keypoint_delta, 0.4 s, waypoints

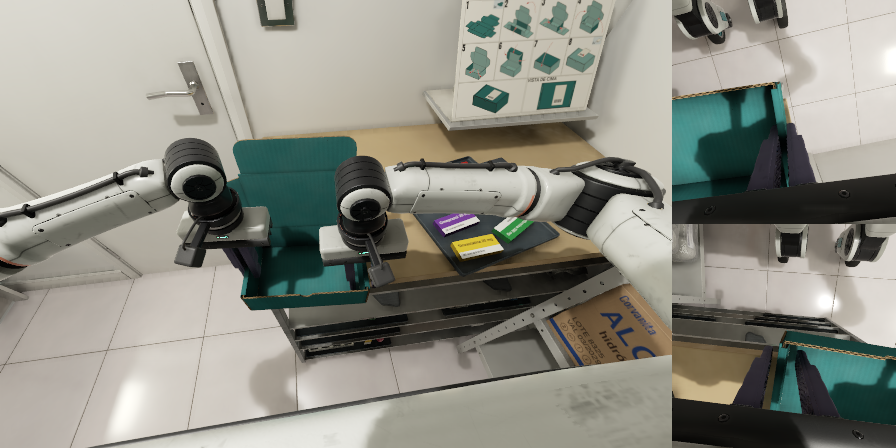R 55 471 222, 9 100 1, -99 9 -7, 32. L -171 464 243, 0 100 0, -100 0 -7, 9. Base. Head -8 52. Camera 1352, 0 79 61, 100 0 0

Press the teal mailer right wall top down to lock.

R509441522446506495508497499 L500505499509499501492499500 B500500500 E499500
